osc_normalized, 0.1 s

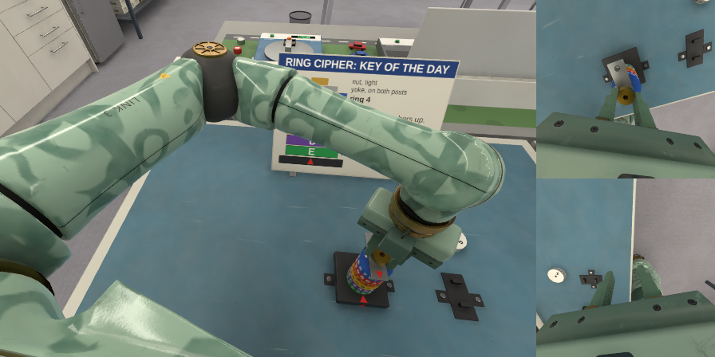R 339 -423 188, 0 -1 -100, -84 -54 1, 41. L 366 -67 149, -1 -1 -100, -23 -97 1, 27. Base. Head 25 51. Camera 132 32 558, 57 27 -77, 42 -91 0

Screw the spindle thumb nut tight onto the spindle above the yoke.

[0.000, 0.000, 0.000, 0.000, 0.000, 0.000, 0.26, -0.004, 0.002, 0.001, 0.000, 0.000, 0.000, 0.69, 0.000, 0.000, 0.000, 0.000, 0.000]
